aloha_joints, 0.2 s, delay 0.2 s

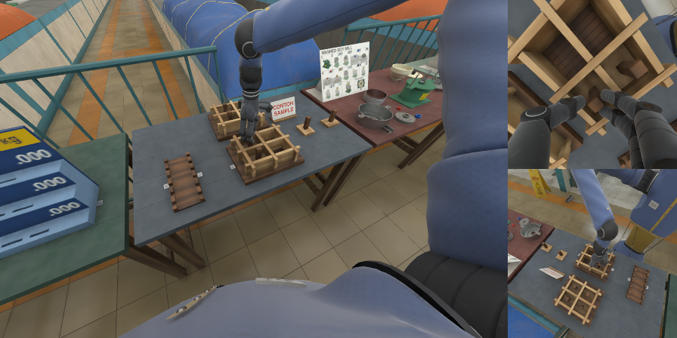R joints 119 25 -121 108 -64 20 18, 726 -81 112, -2 2 -100, -89 46 3, 24, tips 0 -23 176, 15 24 178, -15 23 178. Torso joints 586. Base. Camera 133 -15 597, 63 -9 -77, -14 -99 0
[2.074, 0.439, -2.112, 1.890, -1.116, 0.350, 0.318, 0.16, 0.000, -0.023, 0.176, 0.015, 0.024, 0.178, -0.015, 0.023, 0.178, 0.586, 0.000, 0.000, 0.000]

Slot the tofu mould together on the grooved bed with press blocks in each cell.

[2.141, 0.483, -2.123, 1.864, -1.154, 0.421, 0.240, 0.18, 0.000, -0.025, 0.177, 0.015, 0.024, 0.178, -0.015, 0.024, 0.178, 0.585, 0.000, 0.000, 0.000]
